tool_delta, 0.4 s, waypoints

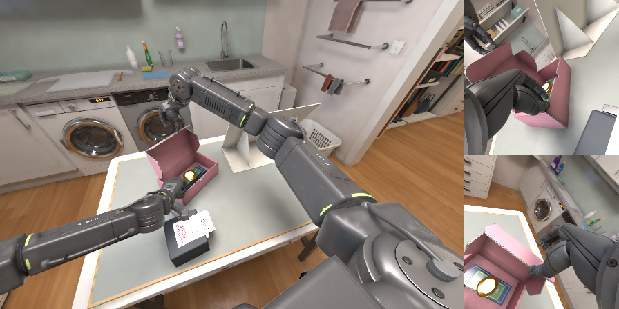R -217 333 523, -3 100 2, -83 -4 56, 44, tips 13 11 105, 20 67 106, 5 68 105, -9 34 56, -18 33 50. L -176 510 363, 3 93 38, -9 38 -92, 4, tips 13 -32 104, 18 -48 105, 3 -48 105, -10 -48 102, -23 -50 91. Base. Head -28 42. Camera 1403, 0 67 74, 100 0 0

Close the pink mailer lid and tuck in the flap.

R500539520515499501501t500500500i500500500m500499500r500499500l501500499 L499502506500500500513t500513502m499501500r500500500l500499500 B500500500 E501500
